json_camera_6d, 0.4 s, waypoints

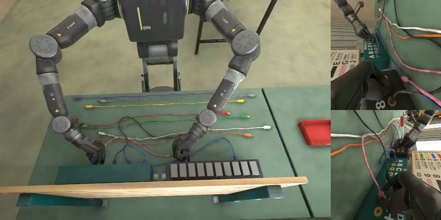R -293 236 734, 7 97 24, 100 -7 -1, 1, tips 17 35 124, 22 57 126, 7 45 62, -10 43 56, -22 42 51. L 70 219 734, 2 97 24, 100 -2 0, 0, tips 15 -41 124, 17 -53 126, 6 -44 68, -10 -42 60, -22 -41 55. Base. Camera 809, -3 -50 -87
{"right": {"position": [-0.293, 0.236, 0.734], "rotation": [-0.003, -0.240, 0.971, 0.998, -0.066, -0.013], "gripper": 0.001, "thumb": [0.017, 0.035, 0.124], "index": [0.022, 0.057, 0.126], "middle": [0.007, 0.045, 0.062], "ring": [-0.010, 0.043, 0.056], "little": [-0.022, 0.042, 0.051]}, "left": {"position": [0.070, 0.219, 0.734], "rotation": [-0.003, -0.240, 0.971, 1.000, -0.016, -0.001], "gripper": 0.000, "thumb": [0.015, -0.041, 0.124], "index": [0.017, -0.053, 0.126], "middle": [0.006, -0.044, 0.068], "ring": [-0.010, -0.042, 0.060], "little": [-0.022, -0.041, 0.055]}, "base": [0.000, 0.000, 0.000]}

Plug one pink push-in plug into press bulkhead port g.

{"right": {"position": [-0.293, 0.237, 0.736], "rotation": [-0.004, -0.237, 0.972, 0.998, -0.063, -0.011], "gripper": 0.002, "thumb": [0.016, 0.034, 0.124], "index": [0.018, 0.059, 0.126], "middle": [0.007, 0.045, 0.062], "ring": [-0.010, 0.042, 0.056], "little": [-0.021, 0.042, 0.051]}, "left": {"position": [0.070, 0.220, 0.734], "rotation": [-0.003, -0.240, 0.971, 1.000, -0.017, -0.001], "gripper": 0.000, "thumb": [0.015, -0.044, 0.122], "index": [0.017, -0.049, 0.125], "middle": [0.006, -0.044, 0.068], "ring": [-0.010, -0.041, 0.059], "little": [-0.021, -0.041, 0.054]}, "base": [0.000, 0.000, 0.000]}
